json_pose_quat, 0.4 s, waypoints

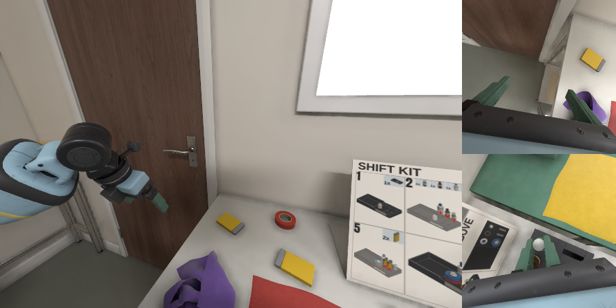R 456 -562 130, 30 -40 -87, -81 -58 -1, 19. L 493 370 150, 42 1 -91, 1 -100 0, 110. Base. Head 19 20. Camera 234 30 423, 89 31 -34, 33 -95 0
{"right": {"position": [0.456, -0.562, 0.130], "rotation": [0.116, 0.859, -0.442, 0.232], "gripper": 0.019}, "left": {"position": [0.493, 0.370, 0.150], "rotation": [0.003, -0.976, -0.005, -0.217], "gripper": 0.110}, "base": [0.000, 0.000, 0.000], "head": [0.333, 0.350]}

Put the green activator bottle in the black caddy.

{"right": {"position": [0.456, -0.561, 0.125], "rotation": [0.115, 0.859, -0.442, 0.233], "gripper": 0.000}, "left": {"rotation": [0.002, -0.976, -0.006, -0.216]}}
